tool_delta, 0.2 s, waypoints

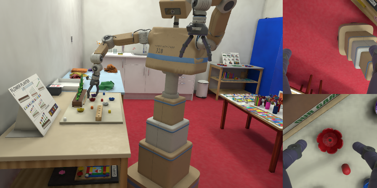R -368 498 1648, -18 98 10, 47 0 88, 77, tips 0 -47 146, 0 47 147. L 256 87 1006, 0 100 0, -74 0 67, 126, tips 0 75 146, 0 -74 147. Base. Camera 562, 1 27 96, 100 -5 0

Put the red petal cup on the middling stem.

R499500506500500500501t500500500i500500500 L500500500 B500500500
